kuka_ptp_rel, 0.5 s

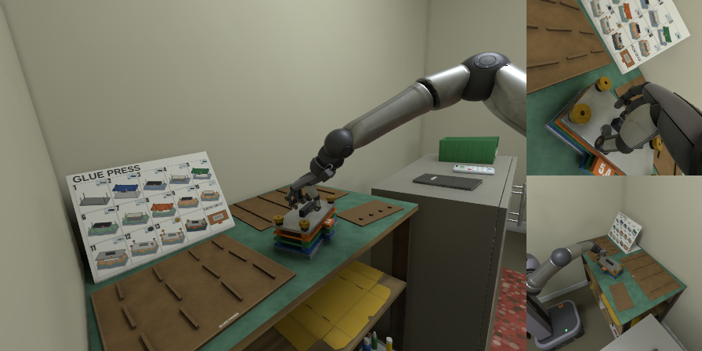R joints 136 18 41 96 -77 -36 53, 564 -6 115, 0 0 -100, 96 27 0, 19, tips 14 17 91, 14 62 91, 6 36 62, -9 34 55. Torso joints 628. Base. Camera 155 427 366, 77 -59 -24, -62 -78 -10

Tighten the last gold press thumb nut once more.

PTP_REL {A1 -1.66, A2 -0.98, A3 -0.59, A4 2.15, A5 -1.86, A6 4.46, A7 -1.54}
GRIP(19.7)
